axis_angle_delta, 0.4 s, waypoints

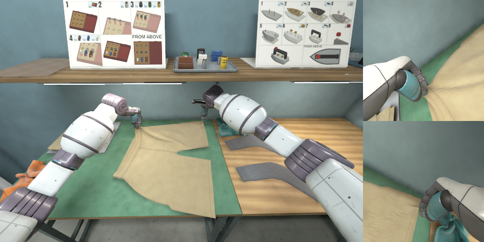R 958 -148 870, -1 0 -100, 100 -8 -1, 1, tips 21 47 153, 30 68 155, 5 69 155. L 887 275 865, 0 0 -100, -100 9 0, 0, tips 23 -48 152, 30 -68 154, 6 -65 153. Base. Head 0 37. Camera 224 0 1403, 80 0 -60, 0 -100 0

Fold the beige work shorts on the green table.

right position: 0.6 0.3 -1.0; rotation: 0.01 -0.64 0.77 0.7; gripper: 7.1; thumb: 0.0 -3.6 0.0; index: -0.1 3.5 0.0; middle: 0.0 3.6 0.0
left position: 0.0 0.0 0.0; thumb: 0.1 -2.1 -0.8; index: -0.1 1.7 -0.7; middle: 0.1 0.5 -0.3
